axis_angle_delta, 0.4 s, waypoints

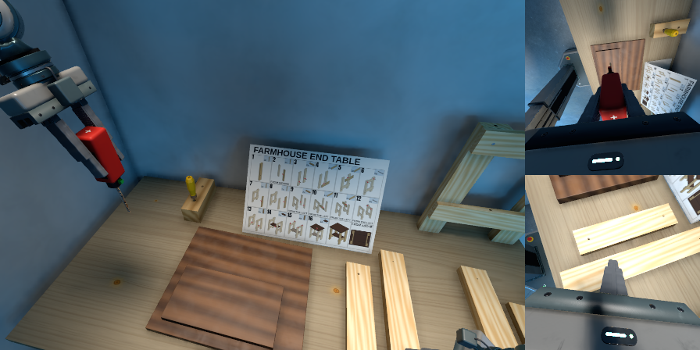R 396 -306 71, 25 43 -87, 86 -50 0, 0. L 469 393 509, 0 -31 -95, 100 0 0, 42. Base. Head 11 40. Camera 137 17 818, 75 15 -65, 19 -98 0

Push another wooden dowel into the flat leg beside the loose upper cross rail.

right position: 0.0 0.0 -1.7; gripper: 0.0
left position: 0.0 0.0 0.1; rotation: 0.83 0.55 -0.04 0.1; gripper: 3.2
base: 0.0 0.0 0.0
head: 0.1 0.2
